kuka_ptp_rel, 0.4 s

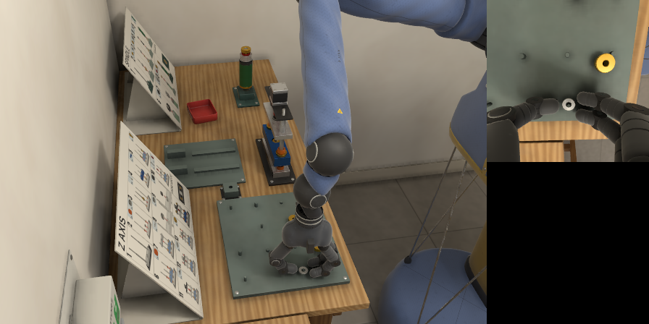R joints 109 -4 -118 92 -60 18 11, 701 215 8, 0 1 -100, -100 9 0, 26, tips 0 -25 158, 15 24 160, -15 24 160. Torso joints 554. Base. Camera 961 933 976, -12 -76 -64, -99 16 0

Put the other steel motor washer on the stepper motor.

GRIP(14.1)
SET_thumb({thumb_x 0.0, thumb_y 5.7, thumb_z 0.0})
SET_index({index_x 0.0, index_y -6.7, index_z 0.1})
SET_middle({middle_x 0.0, middle_y -7.0, middle_z 0.1})
